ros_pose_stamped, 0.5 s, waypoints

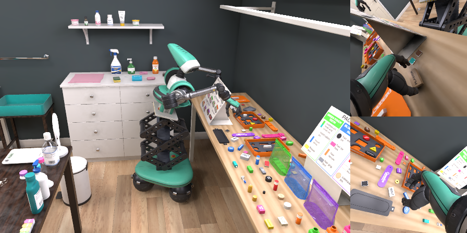R 387 -503 201, -1 1 -100, 99 -14 -1, 35, tips 15 21 124, 24 72 126, 6 72 126, -10 40 66, -21 40 59. L 485 268 50, 0 0 -100, 30 95 0, 74, tips 15 -2 125, 23 -91 125, 6 -92 125, -10 -40 66, -22 -39 59. Base. Camera -225 -2117 953, 13 90 -42, 99 -13 2
right_pose: {position: {x: 0.3868, y: -0.5027, z: 0.2010}, orientation: {x: -0.754, y: -0.657, z: 0.000, w: 0.004}}
right_gripper: {position: 0.0353}
right_thumb: {thumb_x: 0.0149, thumb_y: 0.0215, thumb_z: 0.1239}
right_index: {index_x: 0.0238, index_y: 0.0718, index_z: 0.1255}
right_middle: {middle_x: 0.0059, middle_y: 0.0718, middle_z: 0.1255}
right_ring: {ring_x: -0.0098, ring_y: 0.0402, ring_z: 0.0664}
right_little: {little_x: -0.0211, little_y: 0.0395, little_z: 0.0594}
left_pose: {position: {x: 0.4850, y: 0.2675, z: 0.0503}, orientation: {x: 0.152, y: 0.988, z: 0.001, w: 0.001}}
left_gripper: {position: 0.0741}
left_thumb: {thumb_x: 0.0152, thumb_y: -0.0023, thumb_z: 0.1247}
left_index: {index_x: 0.0233, index_y: -0.0911, index_z: 0.1252}
left_middle: {middle_x: 0.0060, middle_y: -0.0916, middle_z: 0.1253}
left_ring: {ring_x: -0.0098, ring_y: -0.0401, ring_z: 0.0659}
left_little: {little_x: -0.0216, little_y: -0.0390, little_z: 0.0595}
base: {forward: 0.0000, left: 0.0000, turn_left: 0.000}

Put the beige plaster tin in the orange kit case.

right_pose: {position: {x: 0.3870, y: -0.5028, z: 0.2009}, orientation: {x: -0.754, y: -0.657, z: 0.000, w: 0.004}}
right_gripper: {position: 0.0348}
right_thumb: {thumb_x: 0.0148, thumb_y: 0.0216, thumb_z: 0.1239}
right_ring: {ring_x: -0.0098, ring_y: 0.0404, ring_z: 0.0659}
right_little: {little_x: -0.0217, little_y: 0.0395, little_z: 0.0596}
left_pose: {position: {x: 0.4847, y: 0.2690, z: 0.0141}, orientation: {x: 0.143, y: 0.990, z: 0.001, w: 0.001}}
left_gripper: {position: 0.0743}
left_thumb: {thumb_x: 0.0153, thumb_y: -0.0021, thumb_z: 0.1247}
left_index: {index_x: 0.0232, index_y: -0.0913, index_z: 0.1252}
left_middle: {middle_x: 0.0060, middle_y: -0.0918, middle_z: 0.1253}
left_ring: {ring_x: -0.0098, ring_y: -0.0401, ring_z: 0.0658}
left_little: {little_x: -0.0214, little_y: -0.0390, little_z: 0.0587}
base: {forward: 0.0000, left: 0.0001, turn_left: 0.000}
